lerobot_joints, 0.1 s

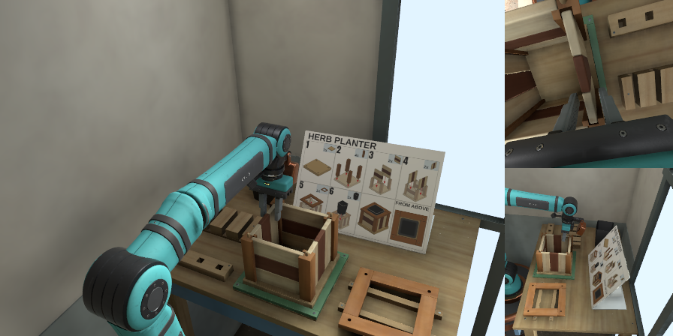R joints -17 -15 110 0 93 0, 455 122 164, -13 -4 -99, -29 96 0, 34. Camera -233 -598 958, 56 63 -54, 71 -70 -8
{"j1.pos": -17.1, "j2.pos": -14.8, "j3.pos": 109.5, "j4.pos": 0.3, "j5.pos": 93.2, "j6.pos": 0.3, "grip.pos": 30}

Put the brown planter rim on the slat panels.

{"j1.pos": -13.5, "j2.pos": -15.3, "j3.pos": 106.0, "j4.pos": -0.2, "j5.pos": 97.3, "j6.pos": -3.3, "grip.pos": 30}
